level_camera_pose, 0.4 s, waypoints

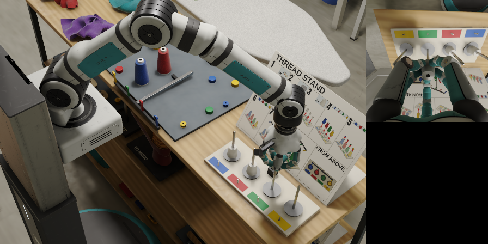R 272 1258 988, -1 100 0, 26 0 97, 24, tips 0 -18 147, 19 -6 146, 13 17 146, -12 16 147, -17 -6 146. Base. Camera 2259, 0 74 67, 100 0 0
R568814497499600500526500597024t500500500i500500500m500500500r500500500l500500500 B500500500

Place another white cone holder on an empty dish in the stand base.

R568829497500600500526500597009t500511494i486508491m490487491r512488491l513504492
